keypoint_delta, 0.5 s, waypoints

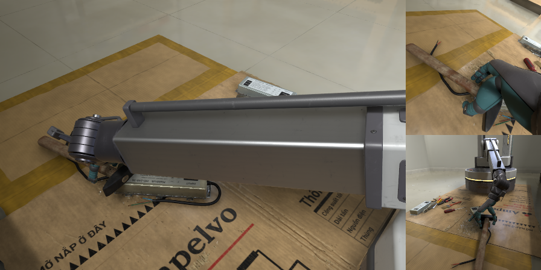R -246 599 520, -36 93 -1, 36 15 92, 57, tips 13 11 122, 21 82 123, 4 83 122, -18 142 93, -39 121 81. Camera 655, 0 68 73, 100 0 0

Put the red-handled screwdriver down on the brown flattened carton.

R499501500504502512495498489t502512500i500492501m500490501r500500500l500500500
